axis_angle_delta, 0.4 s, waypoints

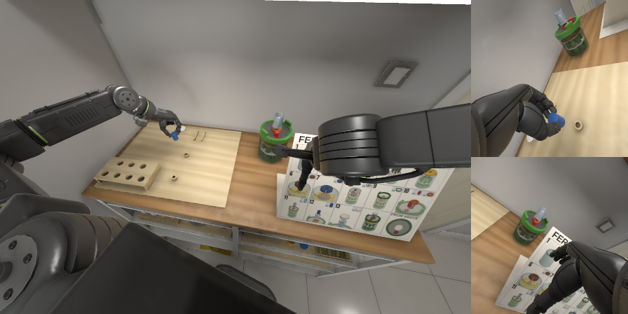R 402 -29 1106, 0 0 -100, 100 0 0, 81, tips 13 -10 103, 18 89 104, 3 90 105, -11 90 102, -24 88 86. L 455 447 1017, 0 1 -100, -91 42 1, 14, tips 13 -25 104, 20 -51 105, 5 -51 105, -8 -35 48, -18 -34 44. Base. Head 24 49. Camera 123 34 1423, 59 26 -76, 41 -91 0

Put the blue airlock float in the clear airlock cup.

left position: 7.1 -14.6 5.5; rotation: -0.12 -0.08 0.99 5.2; gripper: 0.0; thumb: 0.1 -1.2 -0.3; index: -0.1 0.6 -0.2; middle: 0.1 0.5 -0.3; ring: 0.0 0.0 0.0; little: 0.0 0.0 0.0
base: 0.0 0.0 0.0
